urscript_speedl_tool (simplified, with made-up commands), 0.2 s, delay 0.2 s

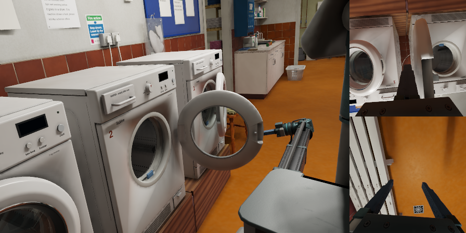R 928 755 896, 0 100 0, -77 0 64, 80. L 399 576 1316, -88 25 41, -42 0 -91, 0. Camera 1344, -3 31 95, 100 10 0

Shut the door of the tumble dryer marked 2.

right: speedl(in_tool([0.001, 0.002, -0.001, 0.00, 0.00, 0.00]), a=5)
right: rq_move(0)
left: speedl(in_tool([0.004, 0.229, -0.020, 0.00, 0.00, 0.00]), a=5)
left: rq_move(255)
